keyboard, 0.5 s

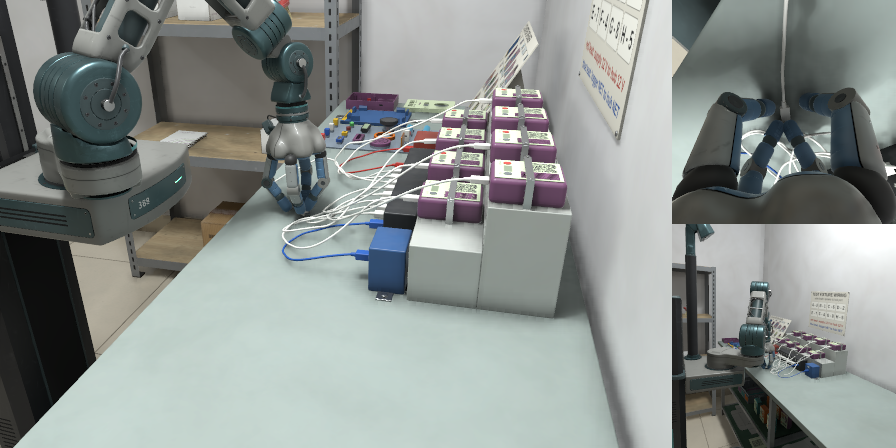R -70 451 1030, 6 99 -9, 98 -8 -15, 20, tips 0 -28 158, 40 0 159, 0 11 157, -12 0 158. Base. Camera 1276, 0 44 90, 100 1 0

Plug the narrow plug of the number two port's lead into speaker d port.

> d2 w1 k2 q3 l1 index -7 0 -1
